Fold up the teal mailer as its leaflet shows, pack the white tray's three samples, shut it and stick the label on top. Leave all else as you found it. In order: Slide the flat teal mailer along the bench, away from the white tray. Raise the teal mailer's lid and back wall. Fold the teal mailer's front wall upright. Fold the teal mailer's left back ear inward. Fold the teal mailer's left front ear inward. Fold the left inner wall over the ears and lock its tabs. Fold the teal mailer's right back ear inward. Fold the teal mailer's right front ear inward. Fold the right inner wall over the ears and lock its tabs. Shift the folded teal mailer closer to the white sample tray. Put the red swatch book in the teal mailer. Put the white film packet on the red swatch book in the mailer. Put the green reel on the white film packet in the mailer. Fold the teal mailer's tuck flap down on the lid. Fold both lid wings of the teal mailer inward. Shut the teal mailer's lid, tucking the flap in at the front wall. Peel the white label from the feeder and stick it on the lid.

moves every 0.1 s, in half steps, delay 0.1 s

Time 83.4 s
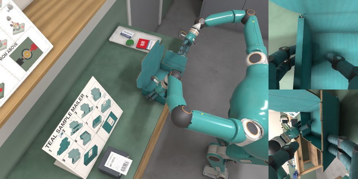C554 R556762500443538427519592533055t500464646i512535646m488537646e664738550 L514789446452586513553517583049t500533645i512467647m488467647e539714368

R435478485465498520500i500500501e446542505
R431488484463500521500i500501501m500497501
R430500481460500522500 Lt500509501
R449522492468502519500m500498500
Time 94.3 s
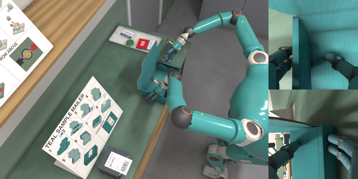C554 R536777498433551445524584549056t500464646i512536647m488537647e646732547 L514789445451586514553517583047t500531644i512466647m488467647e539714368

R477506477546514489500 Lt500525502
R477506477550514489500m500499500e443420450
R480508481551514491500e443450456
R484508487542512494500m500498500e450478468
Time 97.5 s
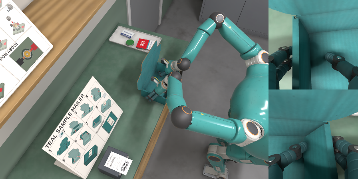C554 R531788493452574548543472586026t500482643i512526647m488524646e604709513 L514789445451586514553517583048t500531644i512466647m488467647e539714368

R503512512496500500500
R505512515t500522489i500477493m500485495
R506512518498500499500t500522489m500486496
R505512519498500499500t500523488m500487496
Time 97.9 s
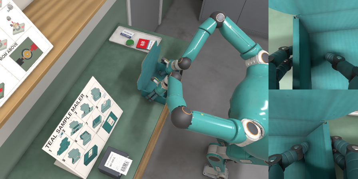C554 R531788494451574546543475587019t500485643i512522646m488519644e606710515 L514789445451586514553516583048t500532644i512466647m488467647e539714368

R504512517i500480493
R502512510t500522488i500481493 Lt500522502
Rt500520490i500481494m500489497 Lt500520502
Rt500516492i500481494m500489497 Lt500517502
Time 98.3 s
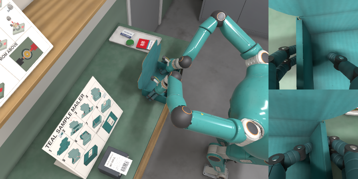C554 R532789497450574546543475587004t500495639i512517645m488514643e607710517 L514789446451586515553516583053t500537645i512466647m488467647e539714368

R500508500498500499500t500514493m500489497 Lt500516502
R501508503492500508500t500509495i500485495m500493498 Lt500515502
R502508505486498518500t500506497i500488496m500496499 Lt500514502
R504506506484498523500t500504498i500491497m500499500 Lt500513502
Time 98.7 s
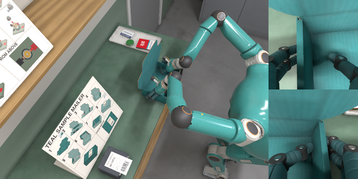C554 R532789497448573545544478587004t500495640i512516646m488514644e608710518 L514789446451586515553515583053t500537645i512466647m488467647e539714367

R506506507485498524500t500503499i500494498m500501501 Lt500512502
R504512506491498520500t500502499i500496499m500502501 Lt500511502
R502516505500498515500t500502499i500498500m500502501 Lt500511502
R502520505505500513500t500504499m500501501 Lt500510502
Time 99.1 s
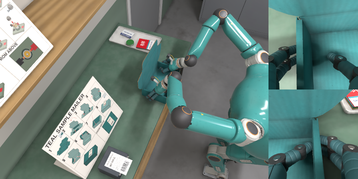C554 R533789497434565537544495589006t500492642i512515646m488516645e613714526 L514789446452586515553515583052t500536646i512466647m488467647e539714367

R500522504506500511500t500503499i500497500m500498500 Lt500509502
R502526505506500511500m500498499
R502532505507500514500i500495499m500498499e484524497 Lt500508502
R504534506506500511500t500500501i500493498
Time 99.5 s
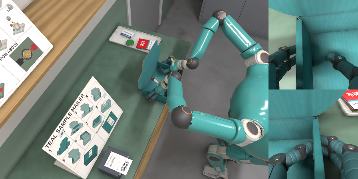C554 R533789497429560538544495590006t500492642i512516647m488516646e613716526 L514789446451586515553515583052t500535646i512466647m488467647e539714368

R504536506507500509500 Lt500508502
R503534508
Lt500507502
Lt500504501i500502500m500502500
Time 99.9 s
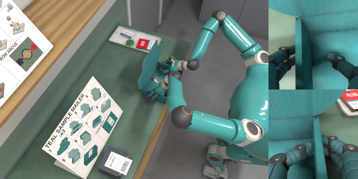C554 R533789496429559540546495589007t500492643i512516647m488517646e611715524 L514789447451586515553515584051t500535646i512466647m488467647e539714368

R503528508503498503500 L495532491490498502500t500496500i500506500m500506500
R505520509500498494500 L491526490492494503500t500495500
R502508510499498487500 L488520486491492505500i500506500m500506500
R501498507496498483500t500501500m500498500 L485512485492490508500t500495500i500506500m500506500
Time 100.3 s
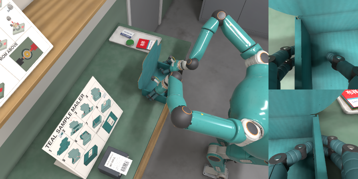C554 R533790497434564539546493589007t500491643i512515647m488516645e612714524 L514789446451586515551515585046t500534646i512471647m488472647e539714368

R500496504497498488500t500503499i500495499 L487508486495490507500i500506500m500506500
R499498502i500497499m500499500 L488502488497490507500t500495500i500506500m500506500
L491500492t500495500i500506500m500506500
R500500500499500502500t500502500i500498500m500501501 Lt500495500i500506500m500506500
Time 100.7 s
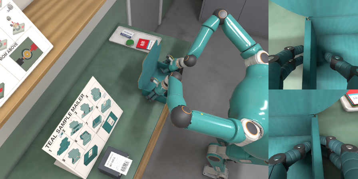C554 R533790497439569538545491589007t500490644i512513647m488514645e613712524 L511789444446584510545518588034t500529645i512478647m488478647e539714368

R500500500t500501500i500498500 Lt500495500i500506500m500506500
R500500500 Lt500495500i500506500m500506500
Rt500502499i500497499 Lt500495500i500506500m500506500
Rm500499500 Lt500495500i500506500m500506500
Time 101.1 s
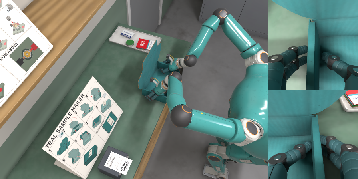C554 R534789497438569538545491589008t500490644i512514647m488515646e613713524 L511789444446583510545519587023t500524645i512483647m488484647e540714368

Lt500495500i500506500m500506500
Lt500495500i500506499m500506499
Lt500495500i500506499m500506499
L500500500t500499499i500502499m500502499
